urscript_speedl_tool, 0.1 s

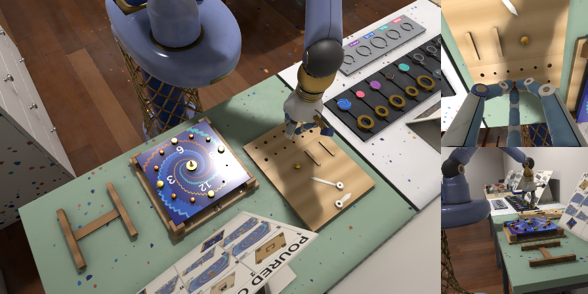R 202 635 423, 1 100 0, -100 1 8, 7, tips 0 -11 145, 10 6 146, -11 6 145. Base. Camera 715, 1 86 50, 100 -1 0

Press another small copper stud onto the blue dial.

speedl(in_tool([0.126, 0.226, -0.019, 0.00, 0.00, 0.00]), a=5)
rq_move(255)
set_thumb([0.000, 0.000, 0.000])
set_index([0.000, 0.000, 0.000])
set_middle([0.000, 0.000, 0.000])
set_base([0.000, 0.000, 0.00])
